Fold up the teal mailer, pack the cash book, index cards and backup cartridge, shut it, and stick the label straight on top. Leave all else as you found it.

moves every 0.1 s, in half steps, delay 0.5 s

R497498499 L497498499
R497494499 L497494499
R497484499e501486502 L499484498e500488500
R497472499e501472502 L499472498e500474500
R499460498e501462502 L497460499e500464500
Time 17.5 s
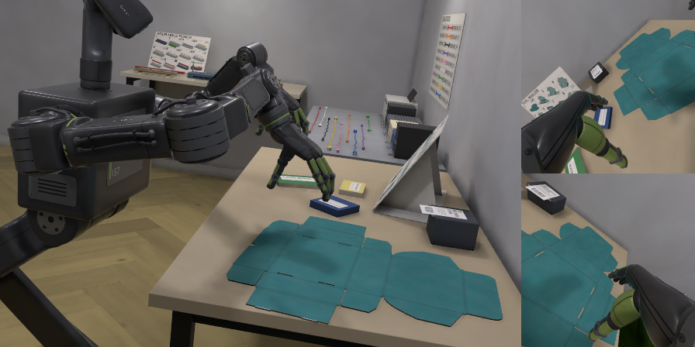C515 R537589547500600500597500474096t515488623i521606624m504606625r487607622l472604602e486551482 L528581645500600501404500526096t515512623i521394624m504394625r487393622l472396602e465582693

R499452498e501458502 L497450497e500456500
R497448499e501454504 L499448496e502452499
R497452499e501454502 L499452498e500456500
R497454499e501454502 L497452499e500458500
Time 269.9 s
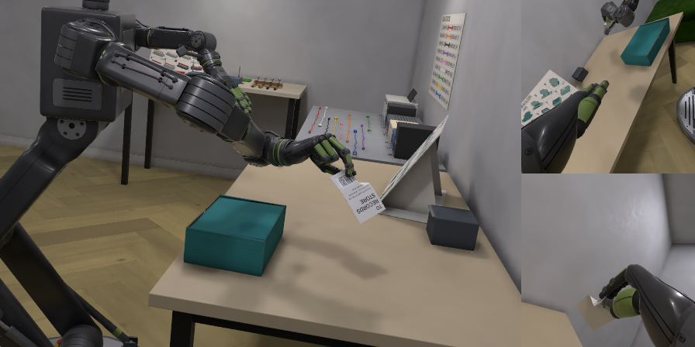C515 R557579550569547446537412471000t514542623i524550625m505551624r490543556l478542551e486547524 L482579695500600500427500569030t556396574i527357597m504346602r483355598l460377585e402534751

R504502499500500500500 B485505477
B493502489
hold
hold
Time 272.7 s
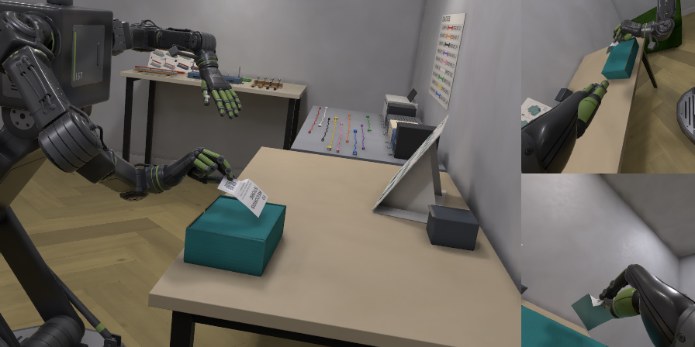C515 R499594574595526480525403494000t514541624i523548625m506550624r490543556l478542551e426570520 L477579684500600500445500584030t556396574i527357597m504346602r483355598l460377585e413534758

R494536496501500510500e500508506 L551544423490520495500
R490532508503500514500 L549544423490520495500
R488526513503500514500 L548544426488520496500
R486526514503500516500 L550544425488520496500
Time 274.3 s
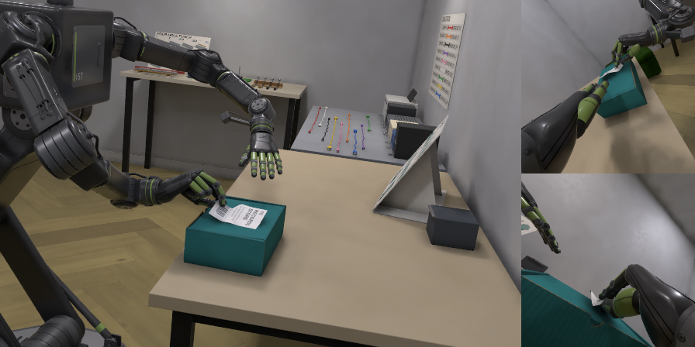C515 R496609574589543482542410492000t514541624i523547625m506550624r490543556l478542551e423574520 L516612630501597475493525596030t556396574i527357597m504346602r483355598l460377585e468548720

hold
L500498500
L503498501
hold
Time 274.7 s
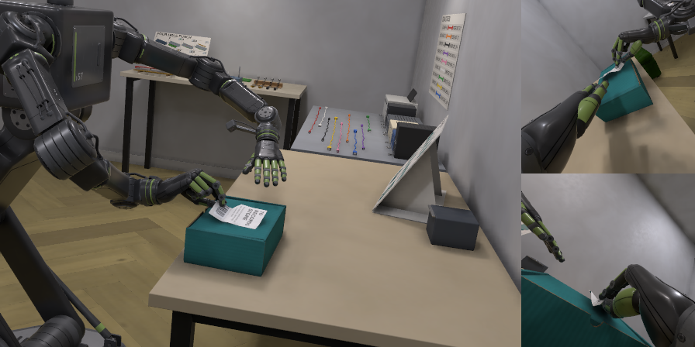C515 R496609574589542482542409492000t514541624i523547625m506550624r490543556l478542551e423574520 L518614627501596472496528596030t556396574i527357597m504346602r483355598l460377585e470553714

hold
hold
R497496499502488499500
R497496497502476499500
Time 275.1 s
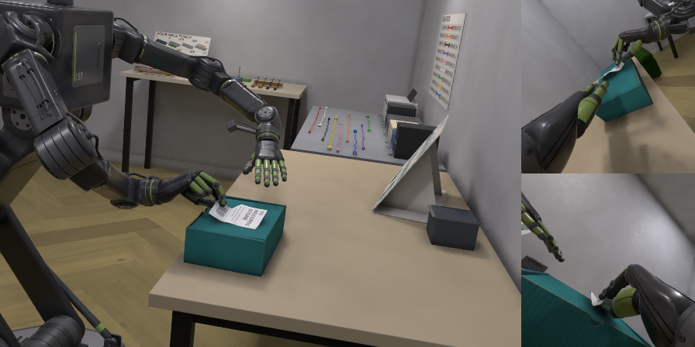C515 R496609573589543482542409492000t514541624i523547625m506550624r490543556l478542551e423574520 L519614627501596472496528596030t556396574i527357597m504346602r483355598l460377585e470553714

R497498497500482500500t506514495i498495498e497476480
R497498499
R498498501500498500500
R498498501 L498498501
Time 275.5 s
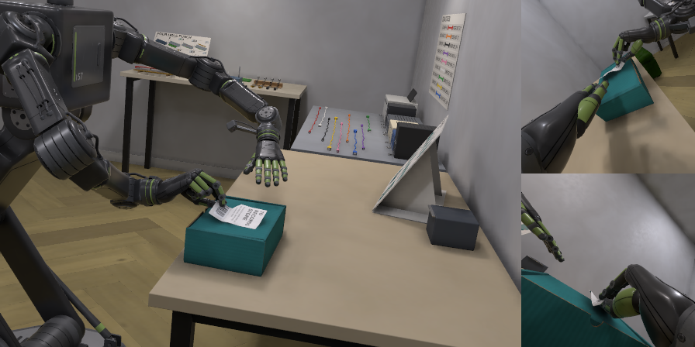C515 R496609574589543483542410492000t514541624i523547625m506550624r490543556l478542551e423574520 L519614627501596472496528596030t556396574i527357597m504346602r483355598l460377585e470554714

R498498501498500501500
R499498503488498502500
R499498504478498504500
R499498504474498505500
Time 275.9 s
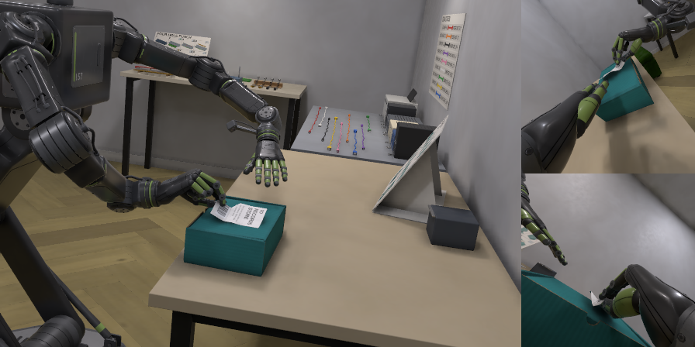C515 R496609574590543492542409496000t514541624i523547625m506550624r490543556l478542551e423570517 L519614627501596472496528596030t556396574i527357597m504346602r483355598l460377585e470554714

R499500504475496507500
R499500503473496507500
R499500503475496507500e510484499
R498502501484498503500t506515494i498493497m500495498
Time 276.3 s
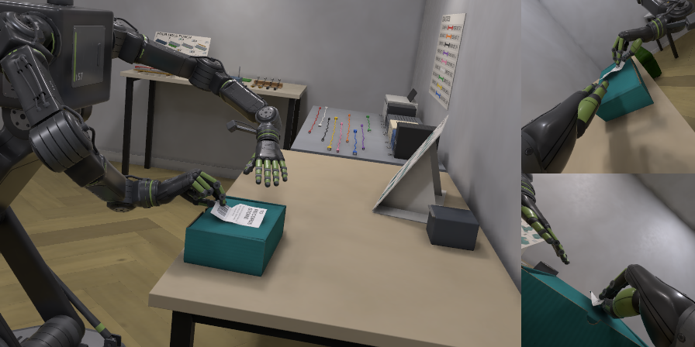C515 R496609574590543491543410502000t514541624i523547625m506550624r490543556l478542551e423569516 L519614627501596472496528596030t556396574i527357597m504346602r483355598l460377585e470554714

Rt506517494i497492497m500494498
Rt506517493i497491496m500494497
R500500500
R500500500500502500500 L496498495
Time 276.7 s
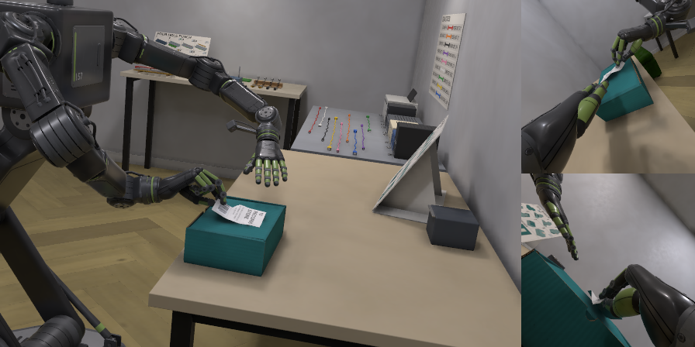C515 R496609575588545484547414521000t515542624i524548625m506550624r490543556l478542551e424567515 L519614627501596472496528596030t556396574i527357597m504346602r483355598l460377585e470554714

R499498503499508498500 L492502465500502500500
R499498504499512496500 L487506433500504500500e523502450
L483508417500506500500
Rt504511496i497491497m500496498 L483506415502506499500
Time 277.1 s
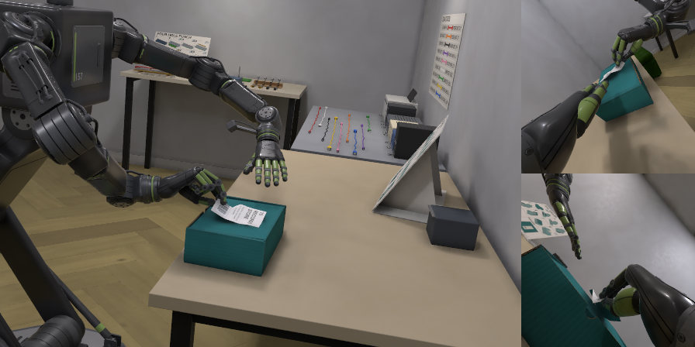C515 R496609575588545482548416525000t515543624i524549625m506550625r490543556l478542551e424565515 L519614627501596472496528596030t556396574i527357597m504346602r483355598l460377585e470554714

R498498501500502500500 L482508417502506499500
Rt504512495m499495498 L483508421
Rt504511496m499496498 L485518433498504501500e507514440
L488528447
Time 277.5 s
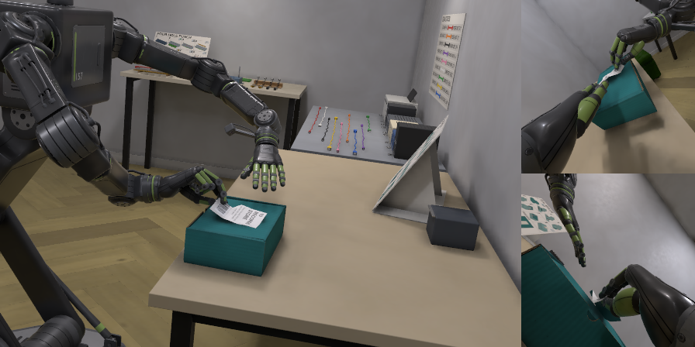C515 R496609575587543477548415523000t515543624i524549625m506550625r490543556l478542551e425567517 L517616617500596472498528596030t556396574i527357597m504346602r483355598l460377585e472554709

L492536471499502498500
L495538493
L499524503
Rt505513495m500495497 Lr500501501
